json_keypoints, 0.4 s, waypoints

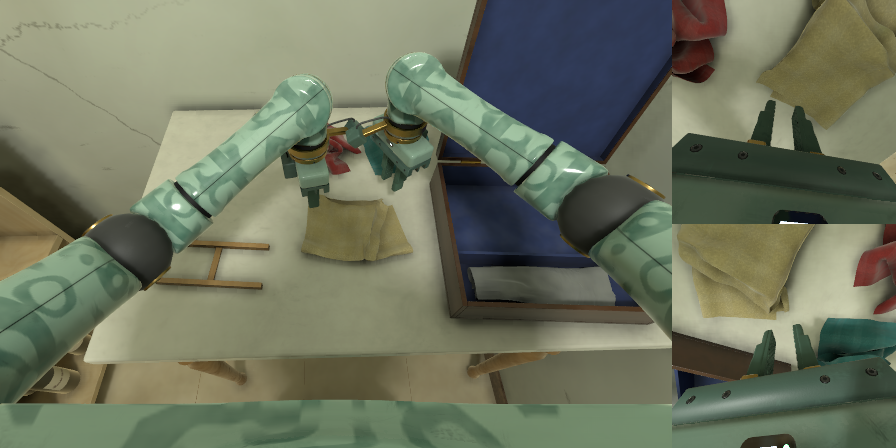R 545 -110 73, -1 0 -100, 86 51 -1, 24. L 512 47 64, 1 1 -100, -97 -23 -1, 23. Base. Head 0 58. Camera 133 0 566, 53 0 -85, 0 -100 0
{"right": {"points": [545.5, -110.0, 193.0, 525.7, -121.6, 73.2, 563.6, -98.8, 72.9]}, "left": {"points": [511.3, 45.7, 183.7, 491.0, 41.7, 63.5, 532.9, 51.6, 63.8]}, "base": [0.0, 0.0, 0.000], "head": [0.001, 1.013]}

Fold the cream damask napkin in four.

{"right": {"points": [545.9, -111.4, 186.6, 524.4, -120.0, 66.8, 565.3, -103.1, 66.5]}, "left": {"points": [545.5, 40.2, 161.3, 525.3, 40.4, 41.0, 568.4, 41.4, 41.5]}, "base": [0.0, 0.1, 0.000], "head": [0.009, 1.012]}
